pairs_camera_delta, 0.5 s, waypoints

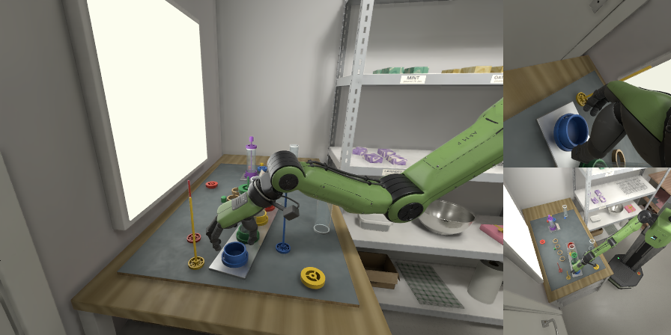R -42 179 551, -4 82 57, -99 4 -12, 64, tips 15 7 125, 24 86 126, 6 86 125, -10 40 66. Base. Camera 412, 0 -95 -32

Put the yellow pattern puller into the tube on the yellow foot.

position x=-10 y=-39 z=-15 rotation rx=+10.5 ry=-15.3 rz=+1.7 grip=-27 thumb thumb_x=+0 thumb_y=+12 thumb_z=+0 index index_x=-1 index_y=-16 index_z=+0 middle middle_x=+0 middle_y=-15 middle_z=+0 ring ring_x=+0 ring_y=+0 ring_z=+0 | base forward=+0 left=+0 turn_left=+0.0
